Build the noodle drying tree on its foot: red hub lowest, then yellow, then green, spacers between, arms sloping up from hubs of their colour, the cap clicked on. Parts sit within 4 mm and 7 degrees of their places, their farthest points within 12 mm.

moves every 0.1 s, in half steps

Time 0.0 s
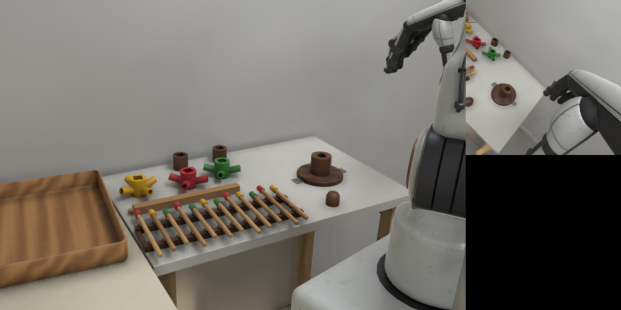C524 R614577551500600500437500578136t521485675i530648677m506649678r482650673l460647646e592494438

R499498497
B505499500
B517496500
B533493500
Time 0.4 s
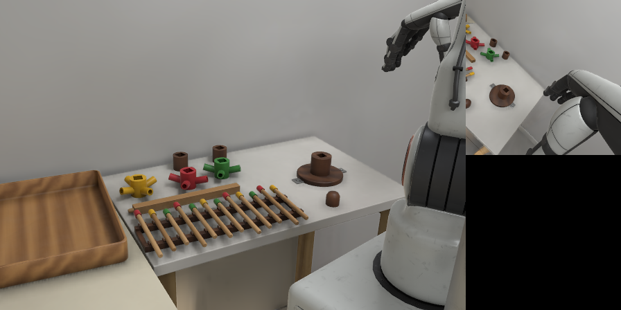C524 R612577554500600501437499578136t521484675i530648677m506649678r482650673l460647646e591494440

B544491499
B548490499
B545491500
B534493500
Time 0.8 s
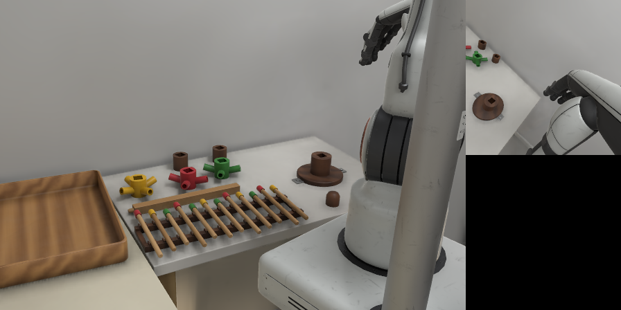C524 R602577573500600500437500578136t521484675i530648677m506649678r482650673l460647646e582494458

B518496500
hold
hold
hold
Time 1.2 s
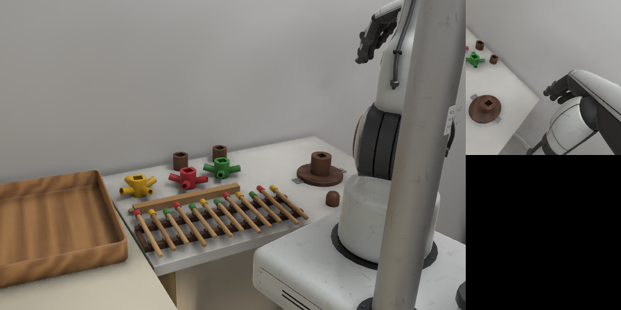C524 R601577575500600500437500578136t521484675i530648677m506649678r482650673l460647646e580494462

hold
hold
hold
hold
hold
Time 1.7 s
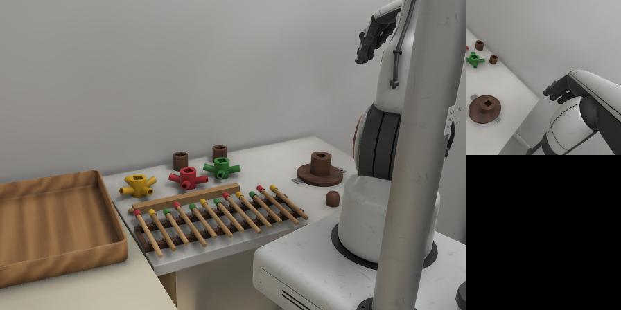C524 R601577575500600500437500578136t521484675i530648677m506649678r482650673l460647646e580494462

Ri498500500m500488500r500497501
Ri496500500m500457491r500465500l501486506
Ri493500499m501426462r501423476l505444506
Ri494500499m503431441r503418439l510413476
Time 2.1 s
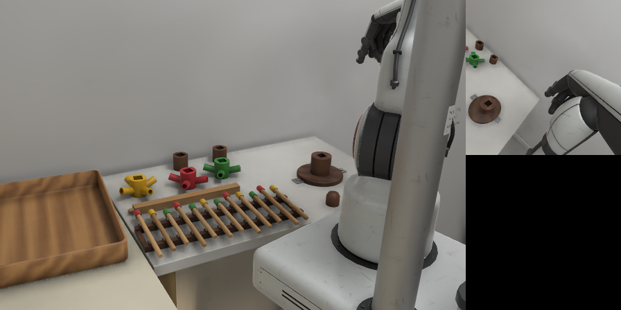C524 R601577575500600500437500578111t521485675i524648677m504585654r482588661l463607655e580494462

Rm505461441r504449424l508429440
Rm503488466l504467438
Rm500497487r501499480l501497464
Rm500499496l501500492
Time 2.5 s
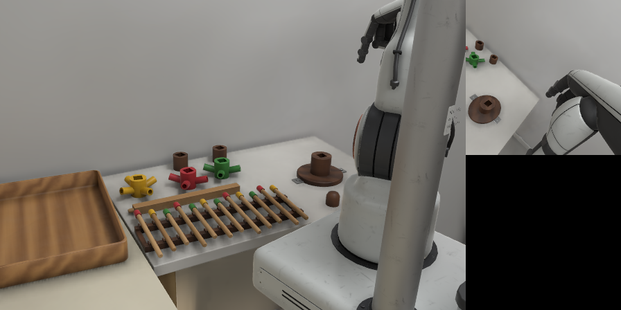C524 R601577575500600500437500578099t521484675i522648676m509562607r486557595l469555588e580494462

Rr500500499l501500497
R495500496498502499500t500504501i499488502r500500499l500501497
R483506493491508501500t500510501i499483502
R466512487485514502500t500512501i500483501
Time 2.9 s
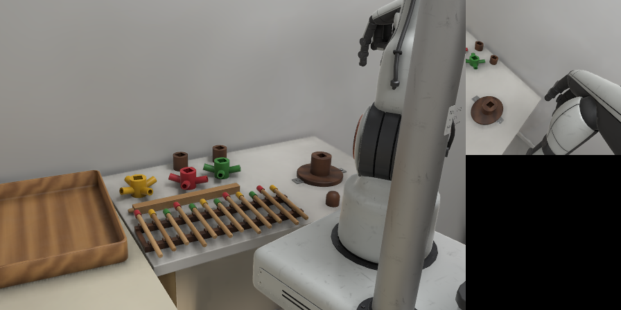C524 R599578574499600496440503580085t522492677i521634678m509562606r486557594l469556585e579494462

R451520483479522502500t500513500i500487500l501500499
R438526477472530502500t500512500i500487500
R427530471468534501500t500513500i500486500
R420534469465538500500t500513500i500487500
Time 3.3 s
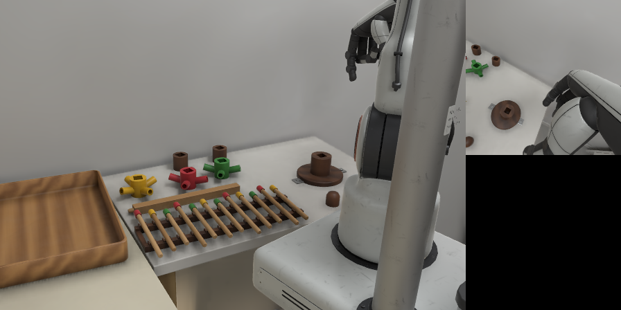C524 R585584568494597475460521589060t522508677i521617678m509562606r486557594l470555585e574493461

R417534470465542498500t500512500i500488500
R417534470466544496500t500511500i500488500
R420532469468542494500t500511500i500488500
R420532469471544493500t500510500i500488500
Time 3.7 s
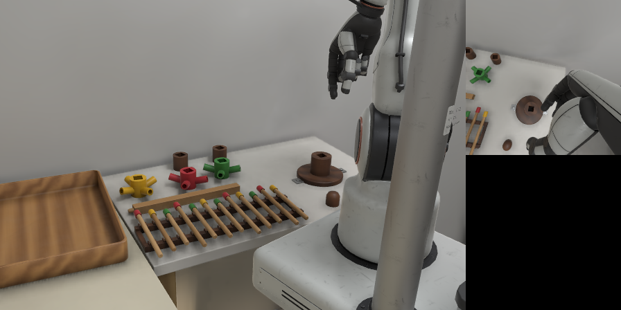C524 R566592560485588454491545589038t522522677i521602678m509562606r486557594l470555585e569493462

R420532469471544491500t500510500i500496500
R420530469474546490500t500510500i500496500
R422530469474546488500t500511500
R423528470477546487500t500504499i501492499m500500499r500500499l500500499
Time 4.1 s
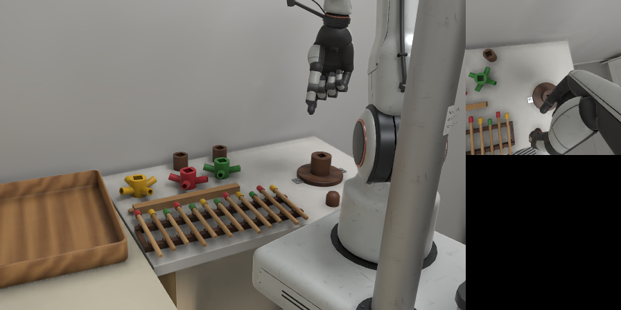C524 R548599553474579445525561576023t522534677i522597678m509561605r486557594l470555585e563493464

R425528471479546487500t499500500i500499500m500501500r499500500l500500499
R423530470479548485500t499502500i499500500l501500500
R425528471480548483500t501511498i501492498m500500498r500500498l500500499
R429526472483546482500t500501500i499500500m499500500r501500500l500500501
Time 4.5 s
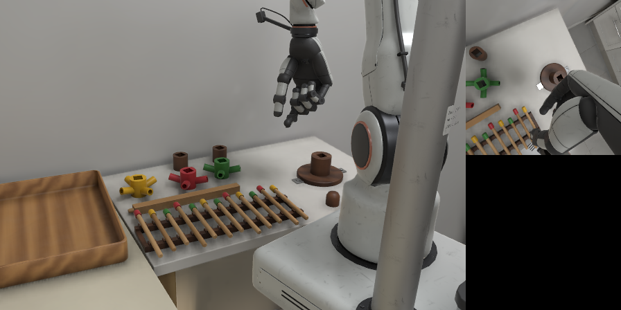C524 R531605547463575445556565551015t522540675i522591677m509562604r486557593l470556584e557495468

R431526472483546482500t500502500i500498500l500500501
R429526472484548483500t500497501i499505501m500500502r500500501
R429526474487548481500t500499501
R429526472488548479500
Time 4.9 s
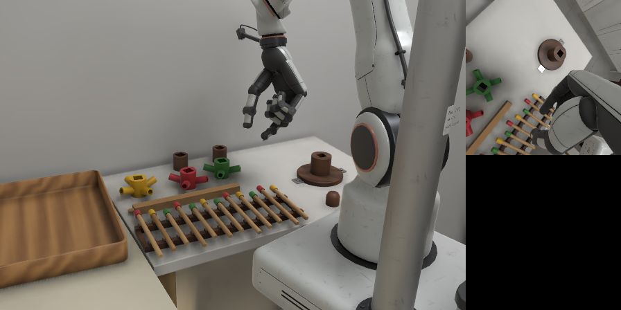C524 R515611542454575453579559519019t521537677i522595678m509562606r486557594l470555585e550498472

R431526472488548477500
R432524475490546478500
R432524475491546476500
R434524476493548477500
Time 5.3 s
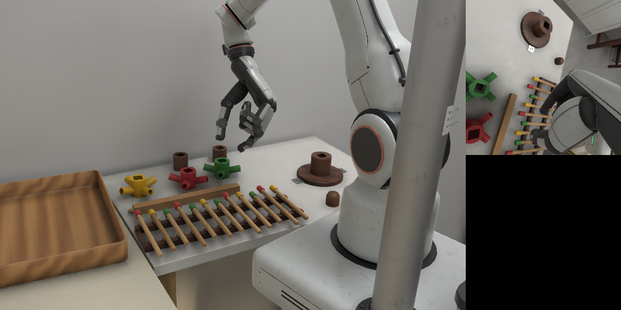C524 R499617537454581464589543484020t521537677i522595678m509562606r486557594l470555585e541502476

R434526476494548477500
R435524474495546475500
R436524476496546474500
R438524477498546474500
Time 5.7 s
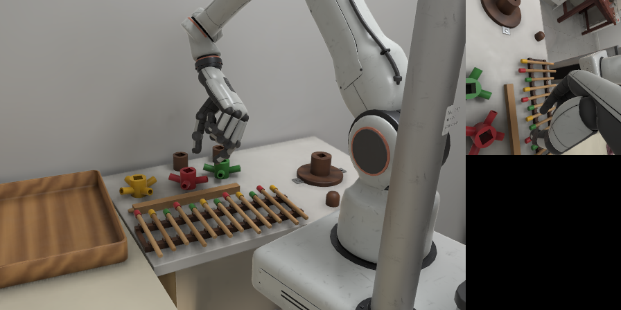C524 R485623533461589478584524451020t521537677i522595678m509562606r486557594l470555585e531509480

R442524478499544475500
R443524480502544473500
R449522482503544471500
R455522484505544470500
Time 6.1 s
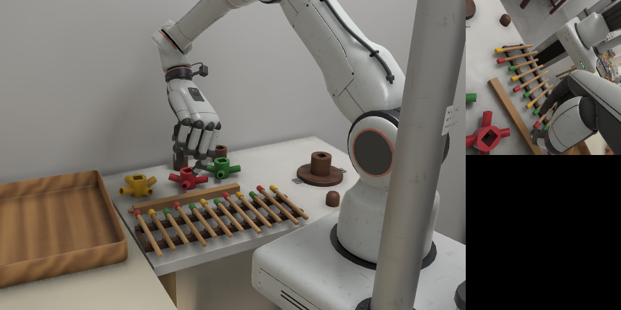C524 R474629529477597490566508426020t521537677i522595678m509562606r486557594l470555585e521517483

R464520487507538471500
R474518490508534473500
R485516495507528477500
R492516498505522483500
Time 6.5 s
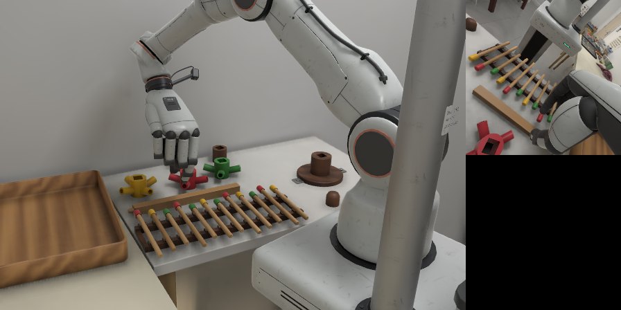C524 R469633528496600499547501412020t521537677i522595678m509562606r486557594l470555585e514525485

R496522499505514491500
R500528500504506495500
R503528499
R503520499
